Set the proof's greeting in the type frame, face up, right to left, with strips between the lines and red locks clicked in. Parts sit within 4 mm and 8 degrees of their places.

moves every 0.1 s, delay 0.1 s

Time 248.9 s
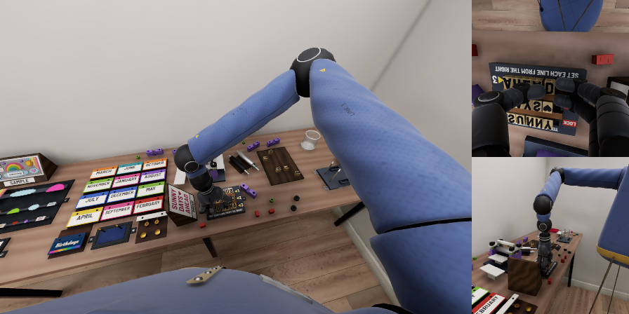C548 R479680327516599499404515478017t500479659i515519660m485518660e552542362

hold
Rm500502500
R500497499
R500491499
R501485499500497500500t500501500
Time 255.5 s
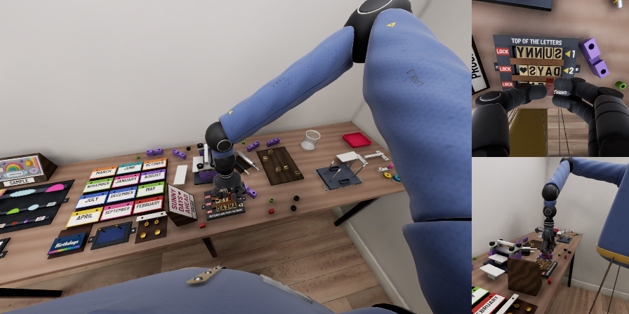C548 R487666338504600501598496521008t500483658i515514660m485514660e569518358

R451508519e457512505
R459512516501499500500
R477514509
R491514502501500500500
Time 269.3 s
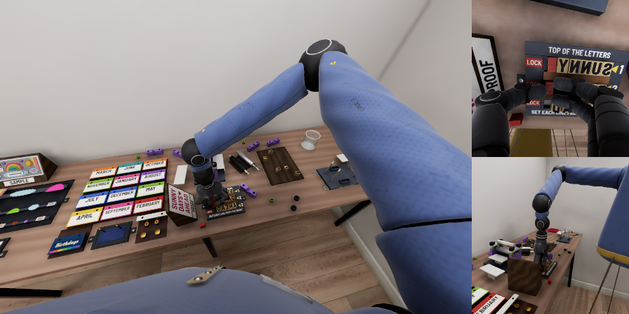C548 R474679335505600504597495526010t500482659i515515660m485514659e556537362

Rm500505501
Rt500498500i500504500m500505501
Ri500503500m500504501
Rm500503501
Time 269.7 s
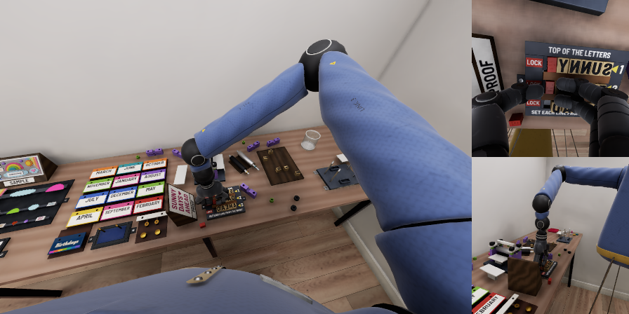C548 R474679335505600504597495525018t500478659i515520660m485518660e556537362

Ri500500499m500503501
R501498500500500498500i500499500
R503495501500501496500
R506493501501502493500i500500501
R509493502501502489500m500499500
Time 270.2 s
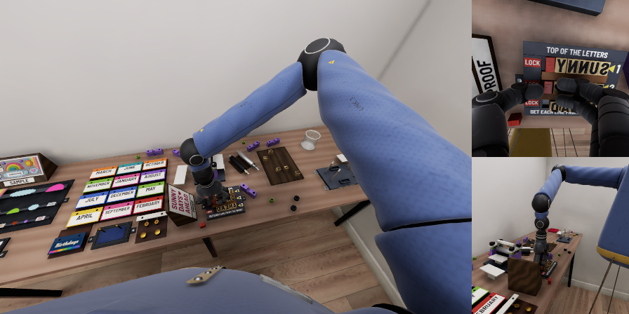C548 R475678336509600504597491524019t500478659i515519660m485521660e553535362

R508497501501502490500t500501500
R504503500500501494500
R501506500
R500507500
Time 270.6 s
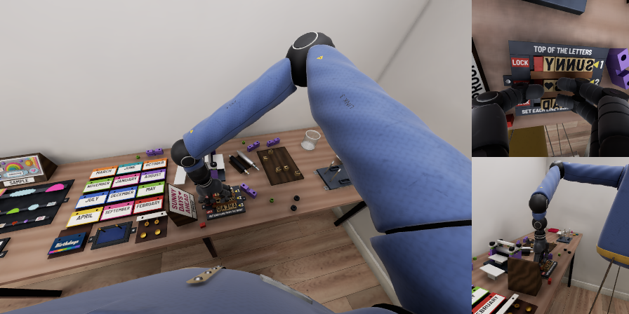C548 R479678337520598504595479522018t500479659i515519660m485520660e546535361

R500507499
R501509499
R501510499t500497503
R502512500t500496505
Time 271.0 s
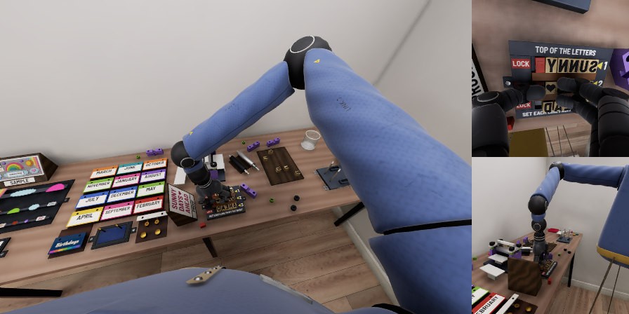C548 R478680337519598504595480523015t500482654i515519660m485520660e546536362

R503513500t500495506
Rt500493508i500501501
hold
Rt500491509m500501501
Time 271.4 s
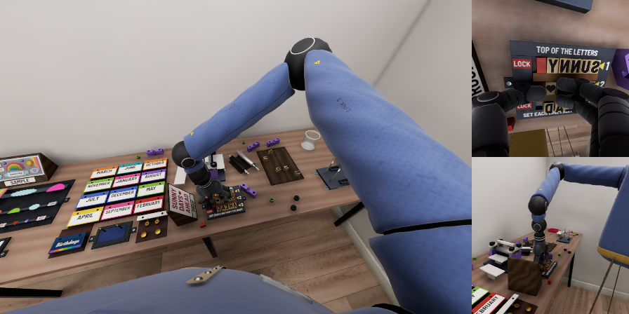C548 R478680337518598504596481523014t500483654i515519659m485519659e547536362

Rt500490510
R503508500t500490511
R503502500t500489512i500502502m500501502
R503492500t500488512i500501501m500500501
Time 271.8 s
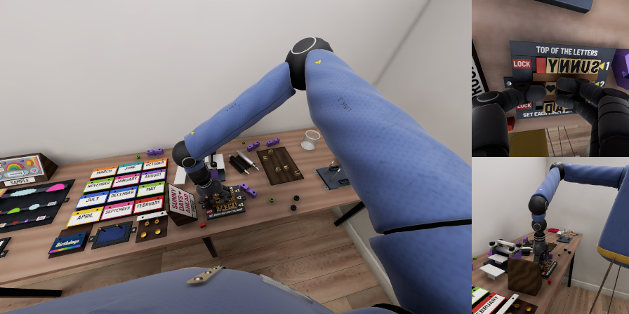C548 R478680337518598504596481523015t500482656i515520660m485520660e547536362

R502481499t500489510
R497476495501505499500t500492505i500499499m500499499e497480497
R493477490503513501500t500503496m500500499e499486498
R490486484504520503500t500507493
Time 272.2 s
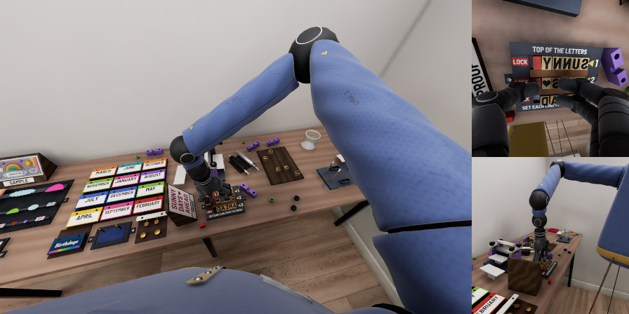C548 R478671335519598504597481517027t500471666i515520660m485520660e547529360

R489496480504527505500t500507494
R488502478504532506500t500504496
R487504477503533506500
R486504477503533505500
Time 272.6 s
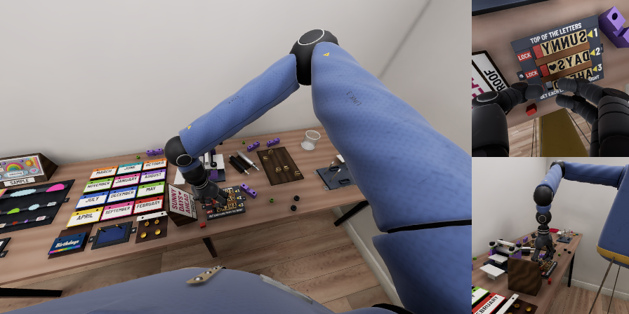C548 R473670327513599503596488473019t500478659i515520660m485520660e549536362

R486503477502532505500
R486503477502532505500
R487503478501533505500e501519501
R487504478501532505500e500519501
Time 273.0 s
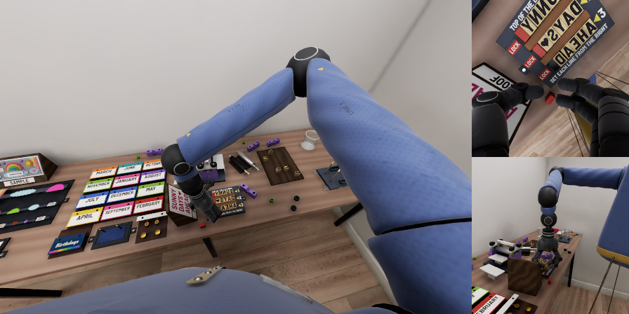C548 R467672317506600501571496430018t500479658i515520660m485520660e548544362

R488505480500529505500e500519502
R491507484500523504500
R495509491500513502500
R497508495499506501500
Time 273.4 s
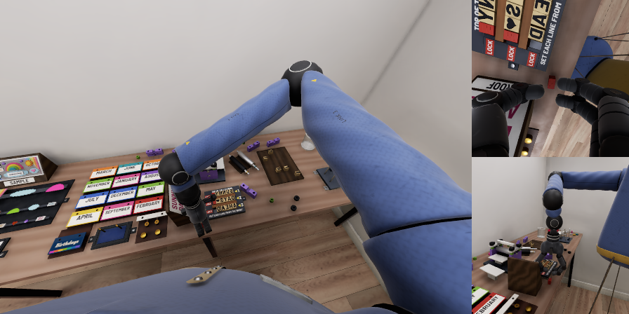C548 R463675310500600500539500408018t500479658i515520660m485520660e547551362

hold
hold
hold
R500504499501503500500
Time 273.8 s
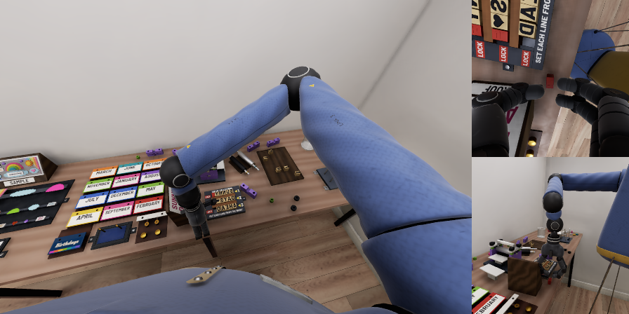C548 R462676309500600499536500407018t500479658i515520660m485520660e547553362

R500508500501506500500
R499511500500507500500
R499512500500507500500
R500510499501505500500
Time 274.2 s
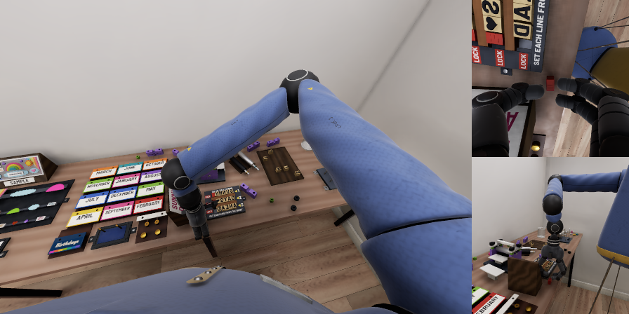C548 R463680309500600500528500404018t500479658i515520660m485520660e547557362

R500507499
hold
R499500499
hold
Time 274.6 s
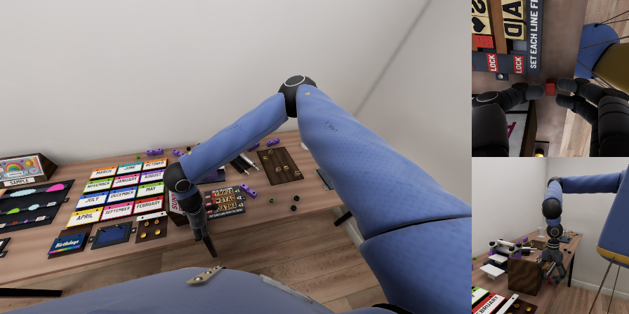C548 R463683309500600501525501403018t500479658i515520660m485520660e547559362

hold
Rt500504500i500495500m500495500
hold
Rt500504500i500495500m500495500
Rt500503500i500495500m500495500
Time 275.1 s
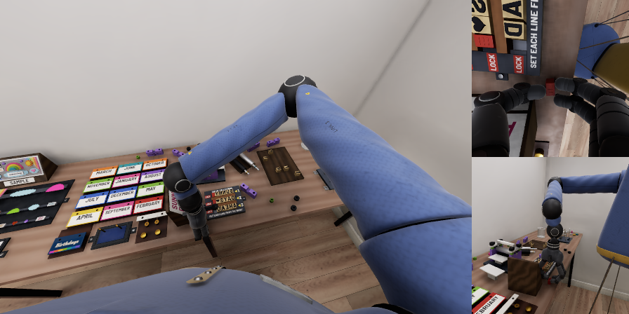C548 R463683309500600501525501403010t500482658i515515660m485515660e547559362

Rt500503500i500495500m500495500
Rt500499500i500500499m500499500
Rt500501499i500499499m500499499
Rt500502498m500498498
R499496499
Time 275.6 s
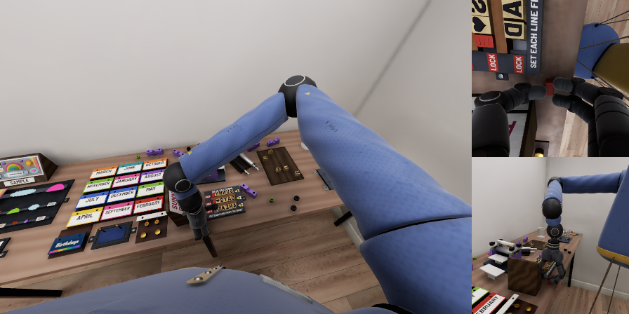C548 R463683309500600501525501403009t500483658i515513660m485514660e547559362

R499488499t500503499i500498500m500497499
R499479499t500503499i500497499e499474501
R500470500m500497499e495452499
R501469502500493499500t500504498i500496498e501457499
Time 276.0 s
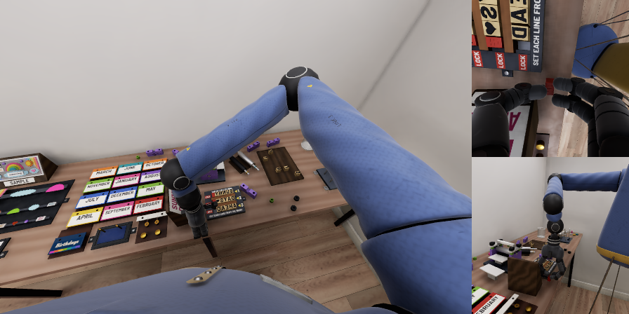C548 R463675309500600501525501403008t500483658i515513660m485513660e545547362

R504473505499482499500e508470498
R507482509499473499500e513476499
R509492512500468499500e512483499
R509498511500466498500
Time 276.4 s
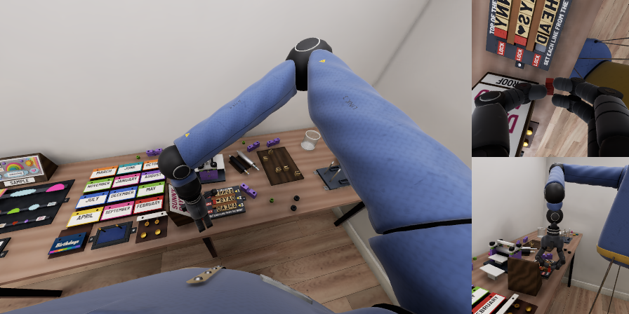C548 R466667313501600501559500419008t500483659i515513660m485513660e548535362

R509498511499465498500
R509498512499465498500
R509499512499466499500e514498500
R509500512499465499500e514501500
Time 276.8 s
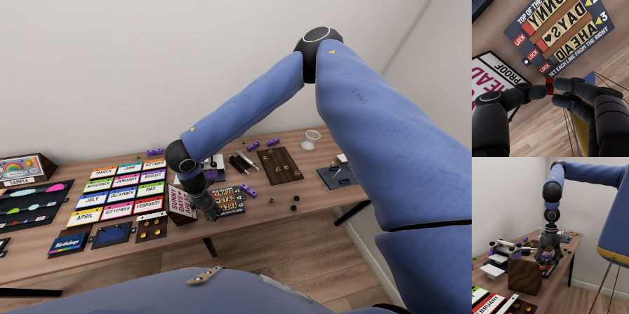C548 R470667319503600501592498461008t500483659i515513660m485513660e553532361

R509501512499465498500
R509503511499466498500
R508506510499468499500
R505510507499476499500
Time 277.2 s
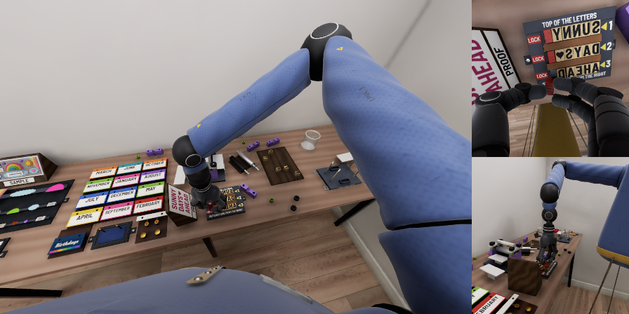C548 R474668324504600501599496512008t500483659i515513660m485513660e556530361

R503513503500488499500
R500511500500496500500
R499505500
R499501500
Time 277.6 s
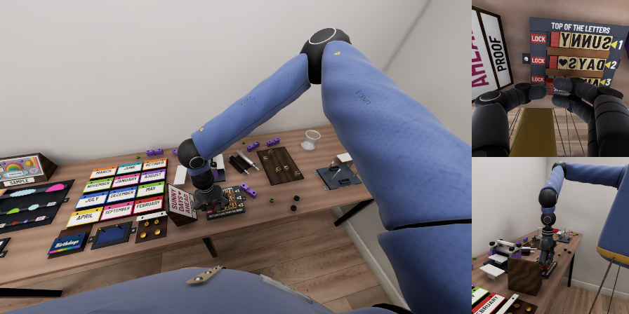C548 R475673325505600501597495523008t500483659i515513660m485513660e556532361

hold
hold
R500501498502500499500
R500504498503500498500
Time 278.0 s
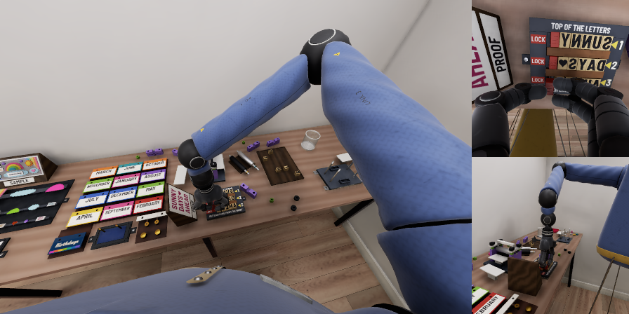C548 R475673325505600502597495523008t500483659i515513660m485513660e554532361

R500505499503500498500
R500505499
R500503500
R501501501
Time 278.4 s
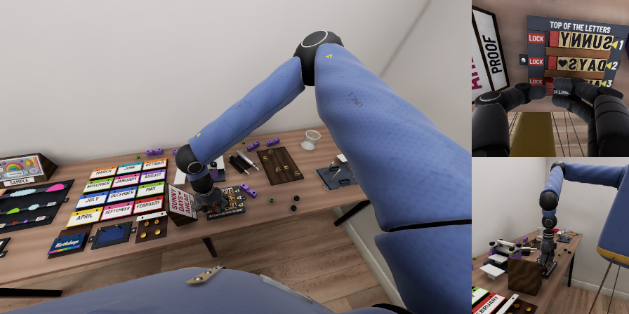C548 R476676325507600504597492523008t500483659i515513660m485513660e552533362

R501501500
R501501500
R500502500
R500503499
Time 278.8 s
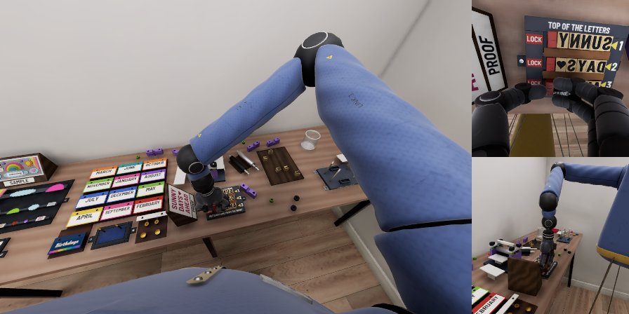C548 R476676326507600504597493523008t500483659i515513660m485513660e552534362

R500504499
R499504499
R499504498
R499504498
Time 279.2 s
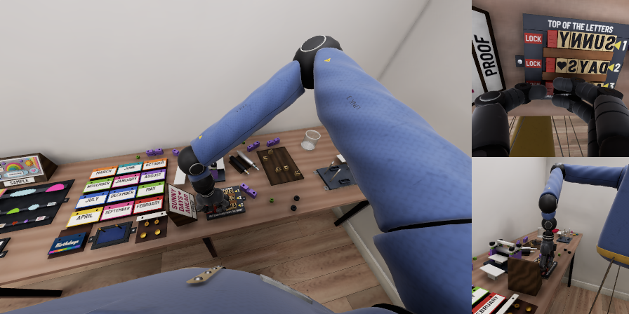C548 R476679326507600504597492523008t500483659i515513660m485513660e552536362

R499502499
hold
hold
Rt500502499i500498499m500498499
Rt500501500i500499500m500499500
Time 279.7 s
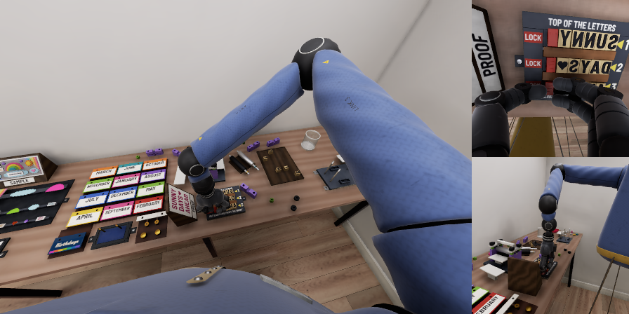C548 R476679326507600504597492523008t500483659i515513660m485513660e552536362

R499500499t500499500i500501500m500501500
Rt500497500i500503500m500503500
Rt500496500i500505500m500505500
Ri500505500m500505500
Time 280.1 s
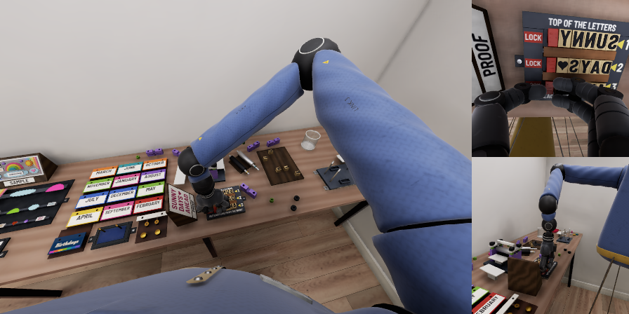C548 R476679325507600504597492523011t500481659i515514660m485514659e552537362

Rt500498500i500504501m500505501
Ri500503501
Ri500503501m500503501
hold
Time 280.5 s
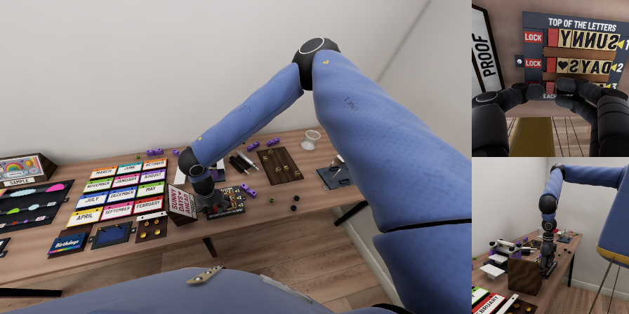C548 R476679326507600504597492523018t500478659i515519660m485519660e552536362

R500499500500500499500
R503496500500500497500i500501500
R506493501500500494500m500500501
R509493501501500491500m500499500
R508496501501500491500
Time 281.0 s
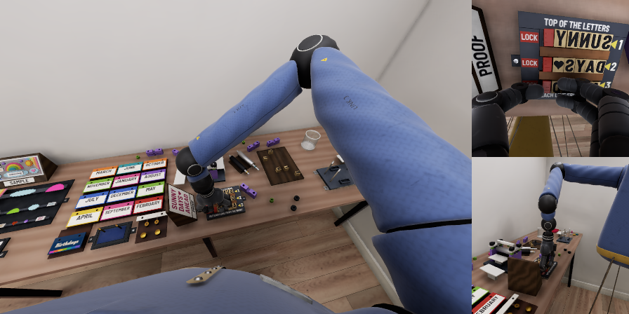C548 R479677326515599505596484523019t500478659i515520660m485520660e547533361

R504502501500500494500
R502506500
R501507499
R501507499t500500501
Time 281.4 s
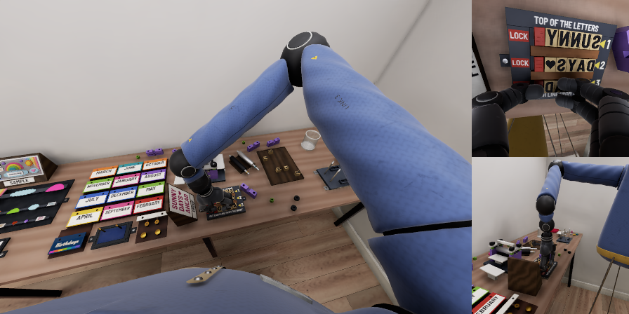C548 R481679327520598505595480523018t500479658i515520660m485520660e544534361

R501509499
R502511500
R503512500t500497505
R503513500t500496506
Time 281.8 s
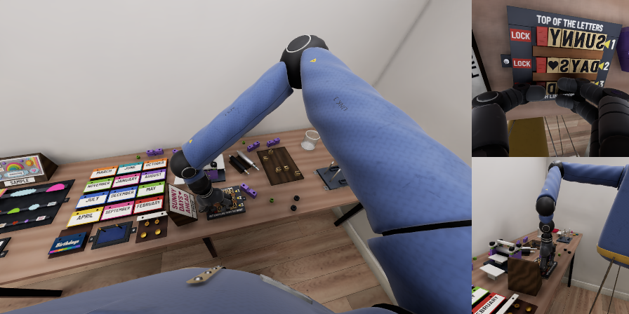C548 R480680327519598505595481523015t500482654i515520660m485519660e544535362

Rt500495507i500500501m500501501e493505500
Rt500494508
Rt500493509
R504512500t500492510m500501502
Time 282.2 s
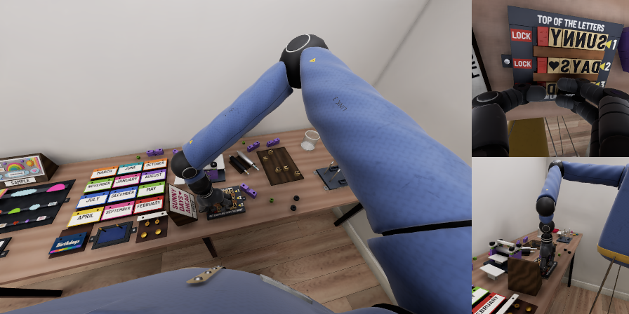C548 R480681327518598505595481523015t500482653i515520659m485519659e544535362

R504510500t500491511
R504503500t500490512
R504494500t500490512i500500501
R502482499t500490510
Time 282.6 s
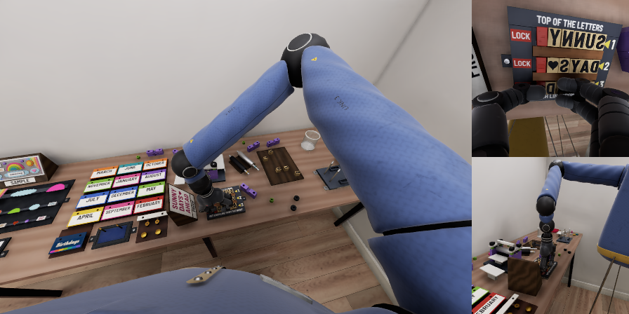C548 R481679327518598505595481523018t500479659i515520660m485520661e545533361

R499475499i500500499m500500499
R499475498t500502497i500500499
R499482498t500506493
R499492499t500506493
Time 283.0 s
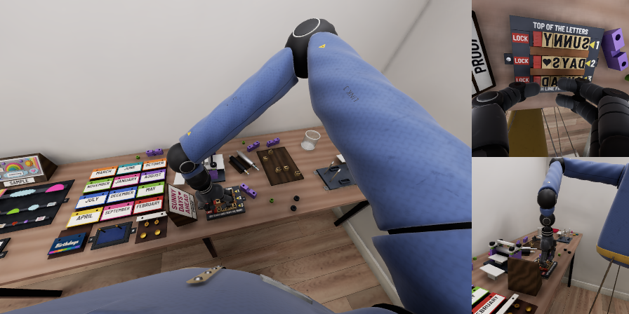C548 R481670327520598505595480523024t500474664i515520660m485520660e545525360

hold
hold
R499499499
R499497499t500493500i500507500m500507500
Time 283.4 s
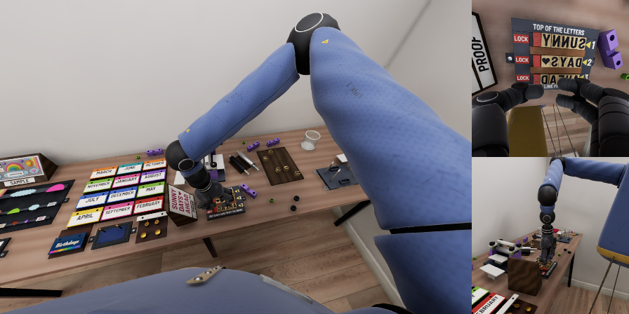C548 R481669327520598505595479523019t500478659i515520660m485520660e545525360

R500492499500500502500t500485501i500516502m500516502
R501485501500500504500t500483507i500517508m500517508
R502476503499500507500t500488507
R502469504498500509500i500507506m500507506
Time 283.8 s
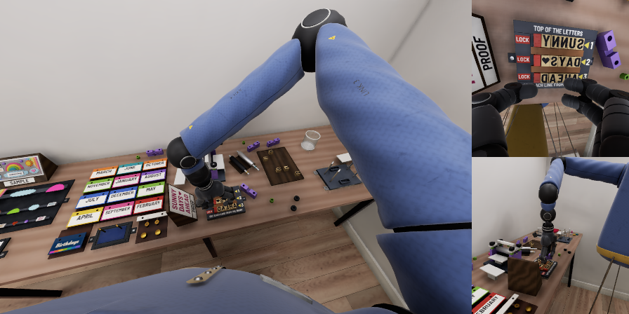C548 R481662328514599504596485523053t500461665i515537667m485537667e554521359

R503466504497500510500t500498502
R502469504497500509500t500498502i500502501
R502479503498501506500
R500487501499500503500t500500499
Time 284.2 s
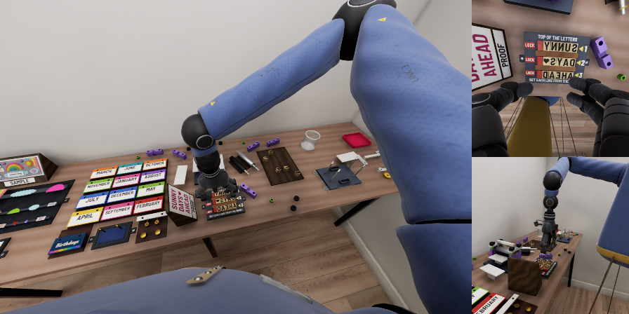C548 R482650330502600501597498523059t500458668i515540669m485540669e572515357

R498494499500500501500t500501499
Rt500499500
Rt500499501
hold
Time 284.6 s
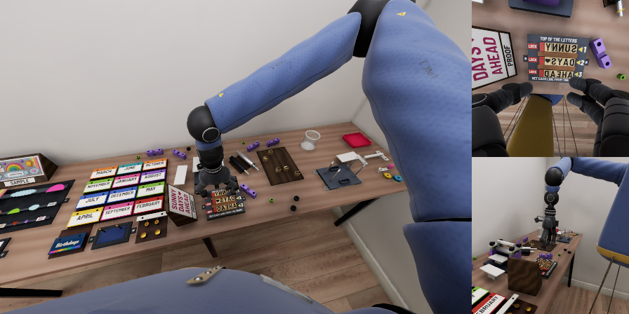C548 R482648329500600501597500523060t500458667i515540669m485540669e574514357

hold
hold
hold
hold
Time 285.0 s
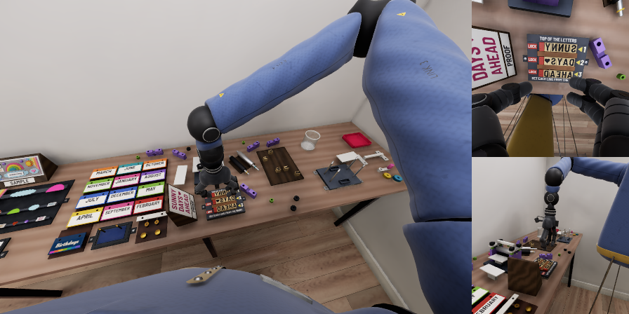C548 R482648329500600501597500523060t500458668i515540669m485540669e574515357

hold
hold
hold
hold
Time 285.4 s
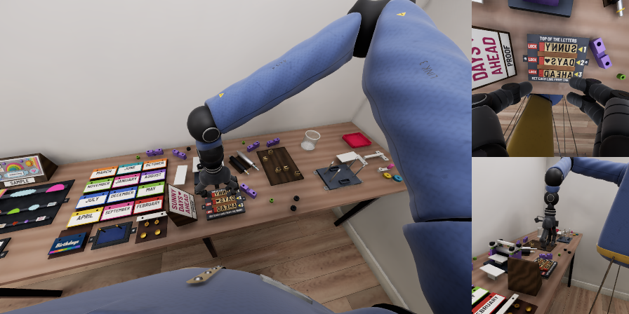C548 R482648329500600501597500523060t500458668i515540669m485540669e574515357

hold
hold
hold
hold
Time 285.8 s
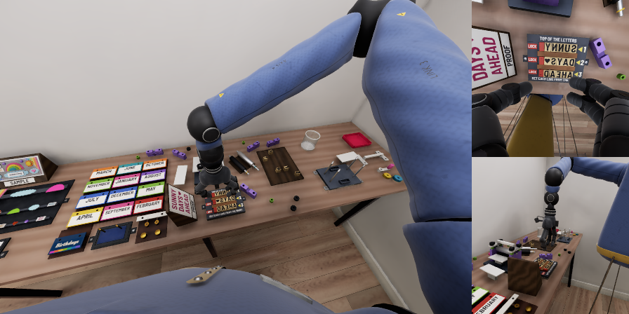C548 R482648329500600501597500523060t500458668i515540669m485540669e574515357

done
